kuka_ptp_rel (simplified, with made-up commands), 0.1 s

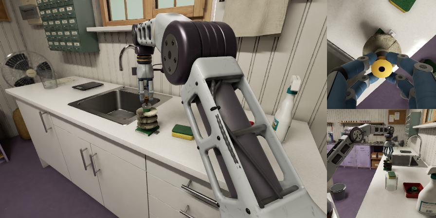R joints -6 40 51 0 89 -170, 989 76 163, 0 0 -100, -100 6 0, 13, tips 19 -14 146, 18 15 146, -18 13 145, -18 -12 145. Torso joints 311. Base. Head -14 24. Camera 331 167 407, 88 -23 -41, -25 -97 0

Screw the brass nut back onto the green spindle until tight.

PTP_REL {A1 0.01, A2 -0.01, A3 0.29, A4 0.00, A5 -0.29, A6 -0.01}
GRIP(0.5)
SET_ring({ring_x 0.5, ring_y -0.8, ring_z 1.1})
